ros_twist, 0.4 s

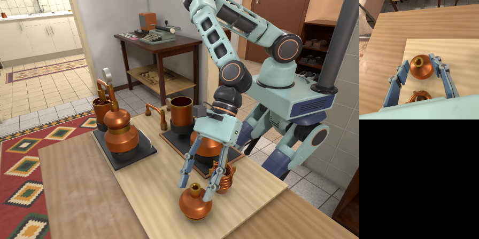R 531 339 863, 54 37 -75, 55 -83 -1, 59. Camera 666 660 1271, -26 -81 -53, -94 33 -5

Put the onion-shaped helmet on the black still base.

twist: {linear: {x: 0.000, y: 0.000, z: -0.001}, angular: {x: 0.00, y: 0.00, z: 0.00}}
gripper: {position: 0.011}
